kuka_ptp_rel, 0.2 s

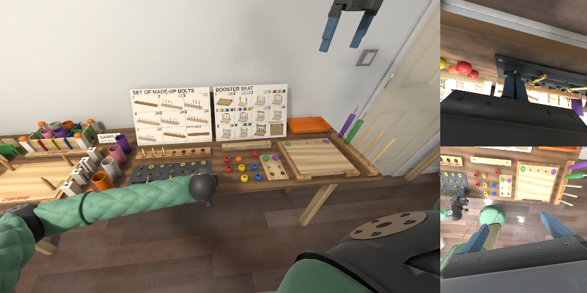R joints 20 119 0 116 124 -96 23, 490 -555 525, 0 0 -100, 0 -100 0, 110. L joints 62 19 -93 122 -165 90 84, 594 -161 22, 68 -21 -70, 30 95 0, 2. Torso joints 679. Base. Camera 136 -39 620, 69 -30 -66, -40 -92 0

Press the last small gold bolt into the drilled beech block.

L: GRIP(0.0)
